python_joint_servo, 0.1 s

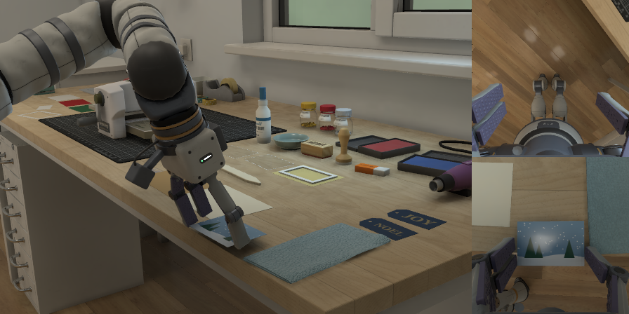R joints 144 31 -101 125 91 -87 -114, 108 -575 27, 27 -21 -94, -69 -72 -4, 96. L joints 165 7 94 74 -47 -108 76, 344 -10 276, 0 0 -100, 0 -100 0, 120. Torso joints 312. Camera -611 -758 324, 94 20 -26, 20 -98 -4
right.servo_j([2.517, 0.532, -1.763, 2.173, 1.594, -1.516, -1.985])
right.gripper.move(0.096)
left.servo_j([2.885, 0.121, 1.633, 1.300, -0.825, -1.889, 1.331])
left.gripper.move(0.120)
torso.move(0.312)

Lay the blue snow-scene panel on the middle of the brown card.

right.servo_j([2.371, 0.559, -1.760, 2.173, 1.658, -1.650, -1.981])
left.servo_j([2.883, 0.121, 1.632, 1.301, -0.825, -1.888, 1.331])
torso.move(0.313)
